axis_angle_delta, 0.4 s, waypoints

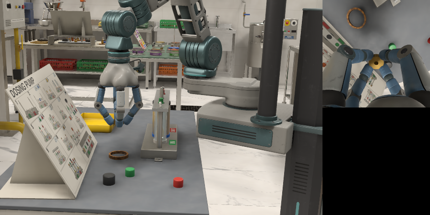R 280 412 145, 0 0 -100, -66 75 0, 23, tips 0 -21 157, 21 0 157, 0 21 157, -22 0 157. Base. Camera -407 1343 463, 49 -84 -24, -86 -51 3

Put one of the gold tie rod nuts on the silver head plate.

position: -1.0 -3.4 1.6; rotation: -0.01 0.00 1.00 25.0; gripper: 0.9; thumb: 0.0 1.2 -0.5; index: -1.8 0.0 -0.9; middle: 0.0 -1.8 -0.9; ring: 1.8 0.0 -0.9
base: 0.0 0.0 0.0
